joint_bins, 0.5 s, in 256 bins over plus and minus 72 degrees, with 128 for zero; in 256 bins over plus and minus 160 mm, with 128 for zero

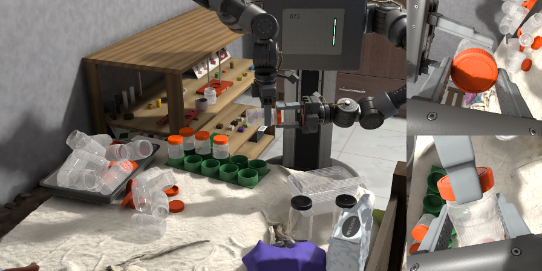R joints 119 15 -123 108 -58 20 -103, 499 -129 265, 0 2 -100, 97 23 0, 53. L joints 78 23 -122 108 35 -5 -15, 490 -89 268, 24 -97 1, -10 -3 -99, 54. Torso joints 496. Base. Camera 1963 1 923, -88 -20 -44, -20 98 -5

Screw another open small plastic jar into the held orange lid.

128 128 128 128 128 128 128 99 128 128 128 128 128 128 128 177 128 128 128 128
